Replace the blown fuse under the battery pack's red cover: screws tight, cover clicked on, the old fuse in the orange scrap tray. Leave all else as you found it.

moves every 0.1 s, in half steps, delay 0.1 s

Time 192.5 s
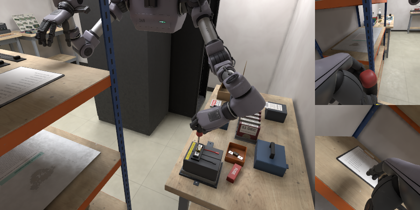C531 R399551459489597477467474409096t515488623i526605624m505606625r484606622l460602603e395577535 L545618409493587548599499515025t516473624i522433625m505434625r488457556l472459551e572574467

L507490502500436500500
L514486506499404498500
L511486507498388501500
L506490511499388503500
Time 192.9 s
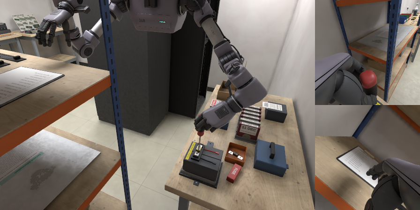C531 R399551459489597477467475409096t515488623i526605624m505606625r484606622l460602603e395577535 L546617409473588539580498560025t515473624i522433625m505434625r488457556l472459551e588578479

L502494512499394503500
L499494509497400503500
L497494511497402503500
L495494512497400503500
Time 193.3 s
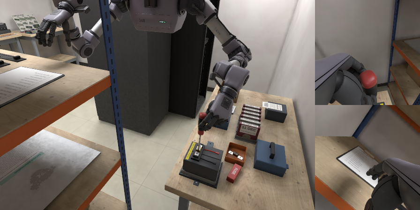C531 R399551459489597477467475409096t515488623i526605624m505606625r484606622l460602603e395577535 L546616409454588510518499598025t515473624i522433625m505434625r488457556l472459551e607578502

L495496510496396501500
L496496508498390501500
L494496508498386501500
L492494509498378501500
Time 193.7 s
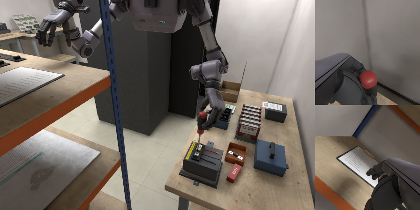C531 R399551459489597477467475409096t515488623i526605624m505606625r484606622l460602603e395577535 L546615410459588475447499585025t515473624i522433625m505434625r488457556l472459551e586597516

L489498510500376500500
L487496506501376497500
L486494502501376497500
L485494500499384498500
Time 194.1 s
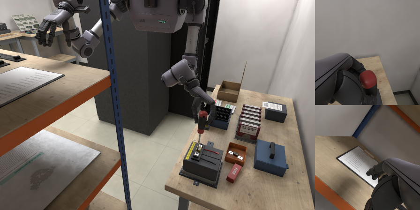C531 R399551459488597477467474409096t515488623i526605624m505606625r484606622l460602603e395577535 L546614411493588453401499514025t515473624i522433625m505434625r488457556l472459551e544604513

L489494499499420498500
hold
hold
hold
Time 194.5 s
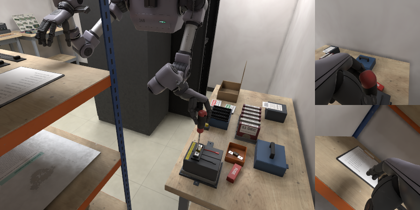C531 R399551459489597477467474409096t515488623i526605624m505606625r484606622l460602603e395577535 L545614411515587454405500469025t515473624i522433625m505434625r488457556l472459551e531598500

hold
hold
hold
L500506500
L498514501
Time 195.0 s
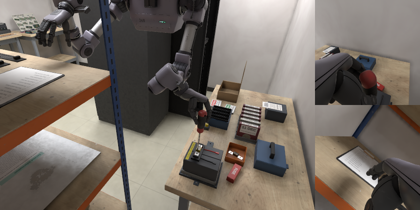C531 R399551459489597477467474409096t515488623i526605624m505606625r484606622l460602603e395577535 L545614411515588454405500469025t515473624i522433625m505434625r488457556l472459551e531598499

L498518501
L498516501
L500516500
L501514502500506500500
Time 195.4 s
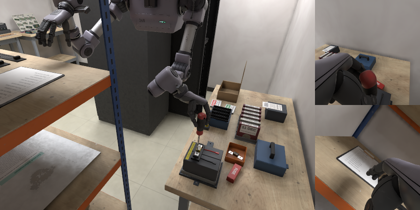C531 R399551459489597477467474409096t515488623i526605624m505606625r484606622l460602603e395577535 L544617411515588454405500469025t515473624i522433625m505434625r488457556l472459551e531598500

L506508500500544500500
L511508501500588500500
L514508504500612500500
L513506500500618500500
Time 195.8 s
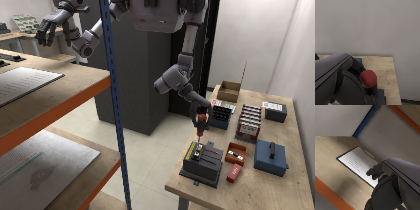C531 R399551459489597477467474409096t515488623i526605624m505606625r484606622l460602603e395577535 L545618411496587452400500509025t515473624i522433625m505434625r488457556l472459551e537602509

L510506497500616500500
L509506495500616500500
L506506494500620500500
L504506494502616499500
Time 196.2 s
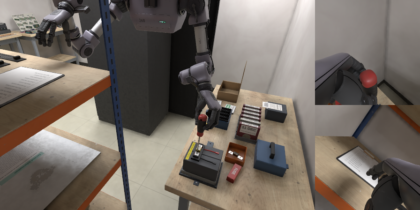C531 R399551459489597477467475409096t515488623i526605624m505606625r484606622l460602603e395577535 L546618410462588470438500579025t516473624i522433625m505434625r488457556l472459551e569603519

L503506495502610499500
L500508494503602501500
L502508493503600501500
L502508493503598501500
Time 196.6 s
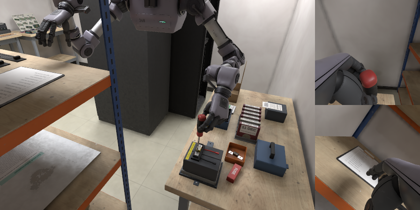C531 R399551459489597477467474409096t515488623i526605624m505606625r484606622l460602603e395577535 L546618409453588506511499599025t516473624i522433625m505434625r488457556l472459551e603584508

L500508494500602500500
L494508494501608502500
L490508495501616502500
L485508499501618502500
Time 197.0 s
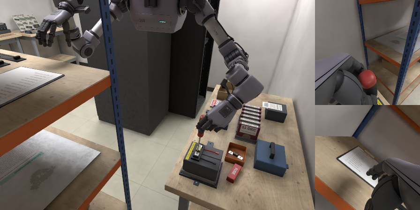C531 R399551459489597477467474409096t515488623i526605624m505606625r484606622l460602603e395577535 L546618408469588536575499566025t516473624i522433625m505434625r488457556l472459551e598578489

L485506505502600499500
L488504508502562499500
hold
hold
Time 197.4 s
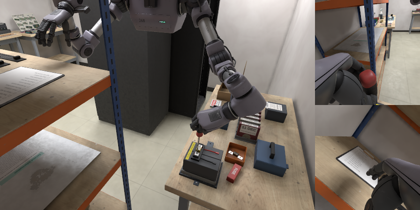C531 R399551459488597477467474409096t515488623i526605624m505606625r484606622l460602603e395577535 L545618409493588548599500515025t516473624i522433625m505434625r488457556l472459551e573575467

hold
hold
hold
L504498501500470500500
L509490501500434500500
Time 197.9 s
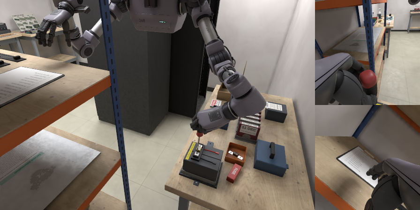C531 R399551459489597477467474409096t515488623i526605624m505606625r484606622l460602603e395577535 L545618409492588547599500516025t515473624i522433625m505434625r488457556l472459551e572574467

L515486508500404500500
L511484509500388500500
L506490511501390502500
L500494513499398503500
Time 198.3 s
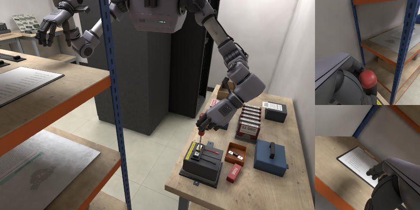C531 R399551459489597477467475409096t515488623i526605624m505606625r484606622l460602603e395577535 L547616409466588533566498575025t515473624i522433625m505434625r488457556l472459551e597578486

L497496511497400503500
L495494512497404503500
L495494512497402503500
L495494510496398501500
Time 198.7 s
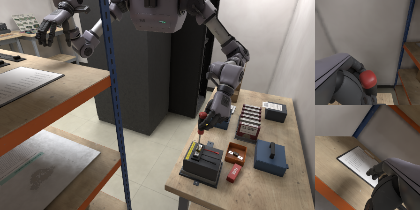C531 R399551459489597477467475409096t515488623i526605624m505606625r484606622l460602603e395577535 L546615410453588502502499600025t515473624i522433625m505434625r488457556l472459551e607580506

L495496510498392501500
L492496509498384501500
L490496509500380500500
L488496508500376500500
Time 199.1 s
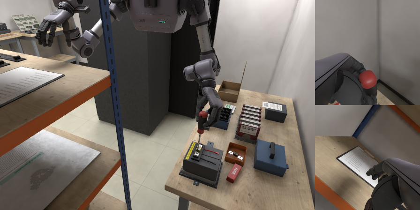C531 R399551459489597477467474409096t515488623i526605624m505606625r484606622l460602603e395577535 L546615411465587467431500573025t515473624i522433625m505434625r488457556l472459551e576601517

L485496505499378498500
L484496501499378498500
L485494499499380498500
L489492499499416498500
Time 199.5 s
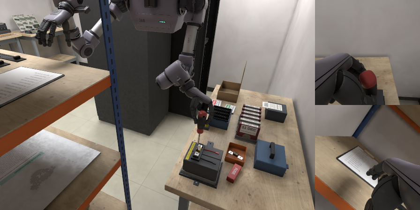C531 R399551459488597477467474409096t515488623i526605624m505606625r484606622l460602603e395577535 L545615411501587452400499495025t515473624i522433625m505434625r488457556l472459551e538603510

L496494499501462497500
L501500502502492499500
hold
hold
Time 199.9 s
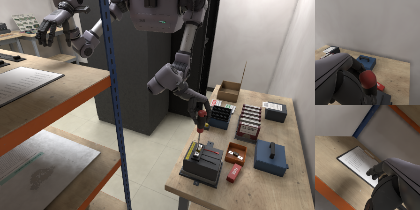C531 R399551459489597477467474409096t515488623i526605624m505606625r484606622l460602603e395577535 L545614411515587454405500468025t515473624i522433625m505434625r488457556l472459551e531598500

hold
hold
L500514500t505464485m500518491
L501526502
L501526502
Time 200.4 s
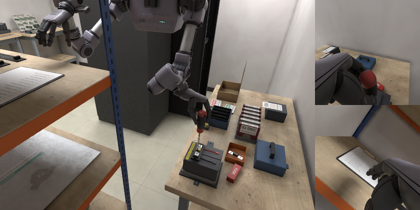C531 R399551459489597477467474409096t515488623i526605624m505606625r484606622l460602603e395577535 L544615411515587454405500468025t515473624i522433625m505434625r488457556l472459551e531598500

L500518500500508500500
L504510501500546500500
L509506503500588500500
L514508504502612499500
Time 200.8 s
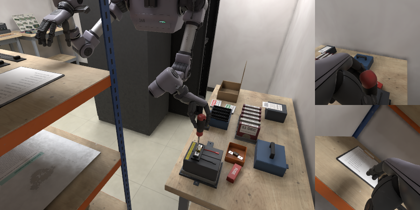C531 R399551458489597477467474409096t515488623i526605624m505606625r484606622l460602603e395577535 L544618410510587452402500480025t515473624i522433625m505434624r488457556l472459551e533600504

L513506500500616500500
L511506496500616500500
L510506497500616500500
L506506494500616500500
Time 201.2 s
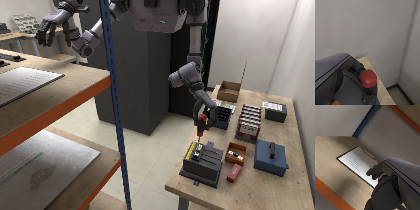C531 R399551459489597477467475409096t515488623i526605624m505606625r484606622l460602603e395577535 L546618410473588460418500557025t516473624i522433625m505435624r488457556l472459551e558605519

L504506494502618499500
L504506494502610499500
L504506492503604501500
L502508493503598501500
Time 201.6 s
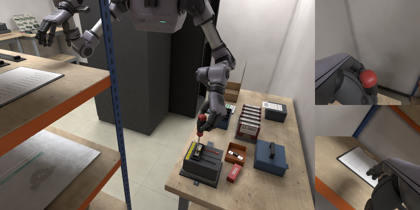C531 R399551459489597477467474409096t515488623i526605624m505606625r484606622l460602603e395577535 L546618410453588493485500599025t516473624i522433625m505435624r488457556l472459551e598589513

L501508491502598499500
L498508492502602499500
L494506494503610501500t502464485i498520493m500516493
L489506497501614502500
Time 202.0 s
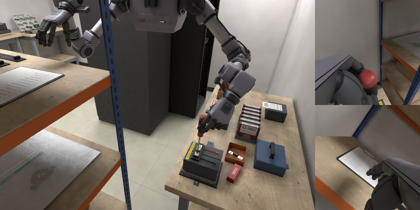C531 R399551459489597477467474409096t515488623i526605624m505606625r484606622l460602603e395577535 L547619409461588526553499585025t517473624i522433625m505435624r488457556l472459551e603578494

L487506498501616502500
L485506500503604501500
L489504506502560499500
L496504508
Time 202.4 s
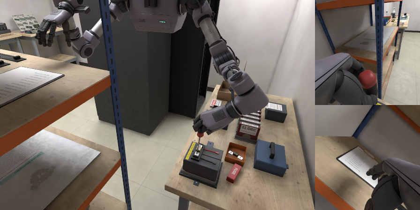C531 R399551459488597477467474409096t515488623i526605624m505606625r484606622l460602603e395577535 L545619408488588547597500524025t516473624i522433625m505435624r488457556l472459551e576575469

hold
hold
hold
hold
